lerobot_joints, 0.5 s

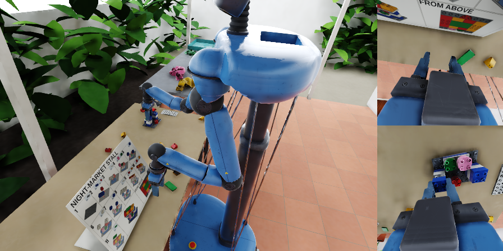R joints 16 27 75 0 -102 -14, 580 -355 80, 0 0 -100, -2 -100 0, 30. L joints 4 -27 136 0 -109 -4, 260 230 87, 0 0 -100, 0 -100 0, 50. Torso joints 656. Base. Camera -28 857 898, 21 -81 -55, -96 -28 5
{"right_j1.pos": 15.6, "right_j2.pos": 27.3, "right_j3.pos": 74.5, "right_j4.pos": 0.1, "right_j5.pos": -101.6, "right_j6.pos": -14.5, "right_grip.pos": 32, "left_j1.pos": 4.3, "left_j2.pos": -26.9, "left_j3.pos": 136.2, "left_j4.pos": -0.2, "left_j5.pos": -109.4, "left_j6.pos": -4.5, "left_grip.pos": 53, "t1.pos": 656.0, "forward.pos": 0.0, "left.pos": 0.0, "turn_left.pos": 0.0}

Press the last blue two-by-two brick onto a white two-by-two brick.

{"right_j1.pos": 15.6, "right_j2.pos": 27.2, "right_j3.pos": 72.5, "right_j4.pos": 0.1, "right_j5.pos": -99.4, "right_j6.pos": -14.0, "right_grip.pos": 0, "left_j1.pos": 4.3, "left_j2.pos": -26.9, "left_j3.pos": 136.2, "left_j4.pos": -0.2, "left_j5.pos": -109.4, "left_j6.pos": -4.5, "left_grip.pos": 53, "t1.pos": 656.0, "forward.pos": 0.0, "left.pos": 0.0, "turn_left.pos": 0.0}
